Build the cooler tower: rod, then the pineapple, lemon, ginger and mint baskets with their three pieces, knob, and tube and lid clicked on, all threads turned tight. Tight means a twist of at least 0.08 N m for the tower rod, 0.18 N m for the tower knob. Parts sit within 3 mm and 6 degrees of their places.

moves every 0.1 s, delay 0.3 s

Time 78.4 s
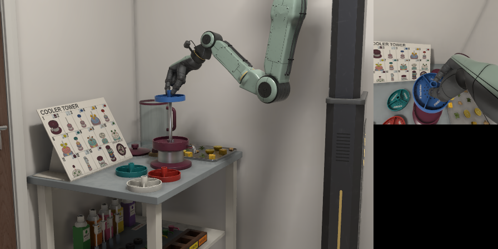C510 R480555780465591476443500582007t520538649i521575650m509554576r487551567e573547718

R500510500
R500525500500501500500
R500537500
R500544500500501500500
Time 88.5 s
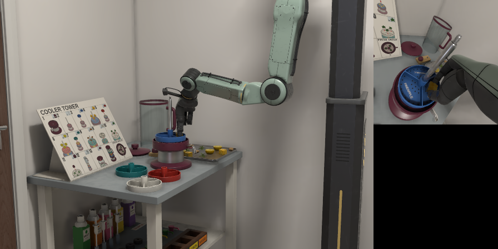C510 R488598781490599499496500600012t520530648i521570650m509553581r487550573e576548711

Rt500503499i500497499m500500501
Rt500501500i500499500m500500501
Rt500499500i500501500m500500499
Rm500500499
Rt500499500i500501500
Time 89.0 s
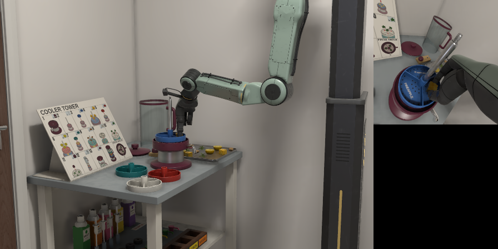C510 R488598781490599499496500600012t520530648i521571650m509553582r487550573e576548711

Rt500499500i500501500
Rt500497500i499503500
Rt500494500i499508500m500500502r500500502
Rt500495500i499511500r500499504
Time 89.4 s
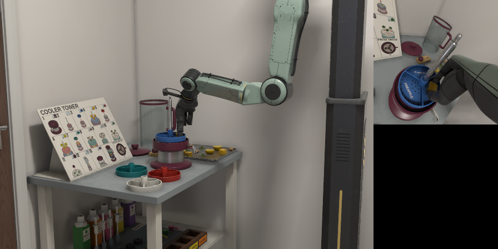C510 R488598781490599499496500600015t520529648i521572650m509553581r487550573e576548711

Rt500498500m500500503r500499505
Rt500501500m499500503r500499505
Rt500503500
R500498500t500503500m499500503
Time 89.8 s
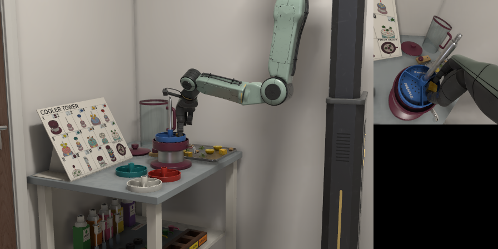C510 R488598781490599499496500600024t520524648i520581650m509553583r487549575e576548711

R500489500t500503500m500500503
R502480502500499500500
R510483509500496498500t500502500m500500502
R519491518500493496500m500500502
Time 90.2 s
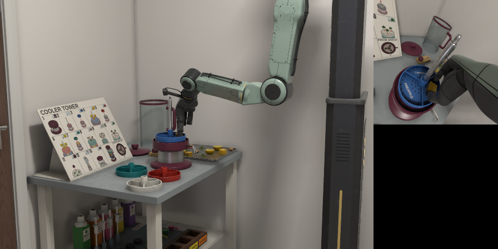C510 R488597781490599499496500600023t520526648i520584650m508553586r487548579e576548711

R528498527501490493500
R533502532501486491500
R534504532502485491500
R532505531503485491500
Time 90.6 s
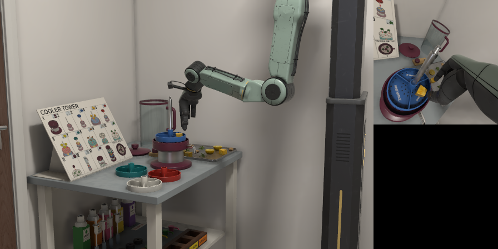C510 R494591787494600499488500599021t520528648i520584650m508553589r487548579e577548712

R531506528504484491500
R529508527505484491500
R528513526505485491500
R527517525505485491500
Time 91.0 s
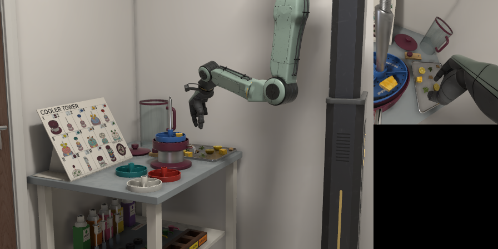C510 R509593801508600502465501594020t520529648i520584650m508553589r487548579e579548712

R527520524506484491500
R528523524506484492500
R529526524507485493500
R529528525507486494500
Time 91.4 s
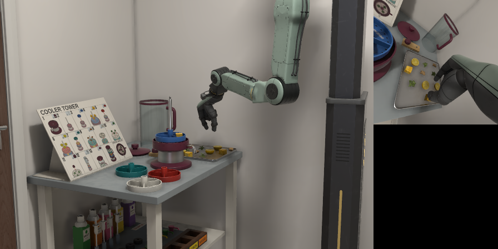C510 R522599814519597513443500582020t520529648i520584650m508553589r487548579e580548713

R525526521506488495500
R519522515505491496500
R510514507
R503505502501499499500
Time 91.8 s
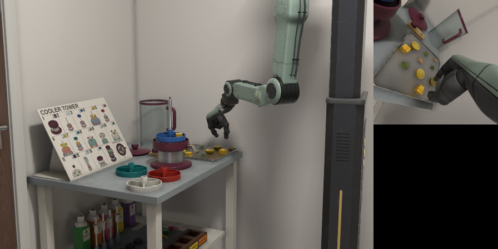C510 R535611826525593527426500568020t520529648i520584650m508553589r487548579e581548715

hold
hold
R493510492500501500500t499498500i499501499
R487520486500503500500t500497500i499503499
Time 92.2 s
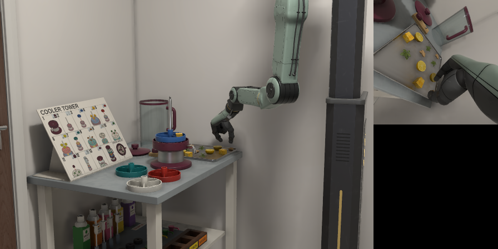C510 R539616829526591531422500563020t520529648i520584650m508553589r487548579e581548716

R490523489i499503500
R496521495500501500500
R499513499
R500504500
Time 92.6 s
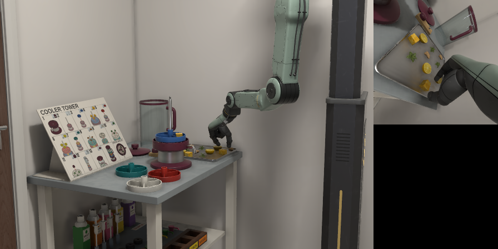C510 R536621825527591531424500565023t519527648i520585650m508553590r487548579e581548715

hold
hold
Rt500504500i501496500
Rt500505500i501494500
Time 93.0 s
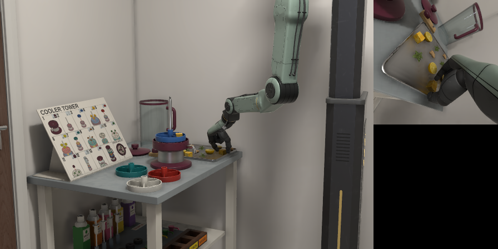C510 R535626825527591531424500565025t520526648i519587650m508553590r487548579e581548716

Rt500505500
Rt500504500i500494500
Rt500499500i500494500
Ri500494500
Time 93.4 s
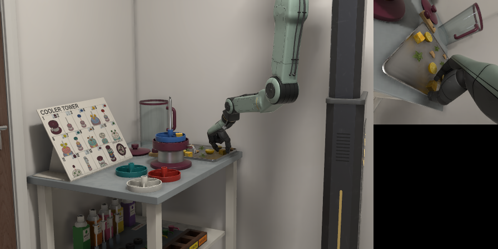C510 R535626824527591531424500565020t520529649i520583650m508553589r487548579e581548716

Ri501494500
Ri501494500
Ri501494500
Ri500496500
